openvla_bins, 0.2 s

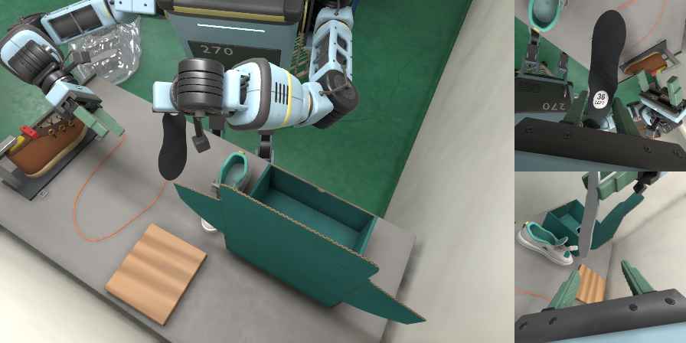R -320 -90 728, 73 67 8, -1 13 -99, 70. L -171 -134 696, -41 -3 91, -91 3 -41, 43. Base. Camera 1747, 3 -50 -87

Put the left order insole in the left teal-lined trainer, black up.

127 134 132 108 89 137 163 154 123 154 111 143 138 96 128 128 128
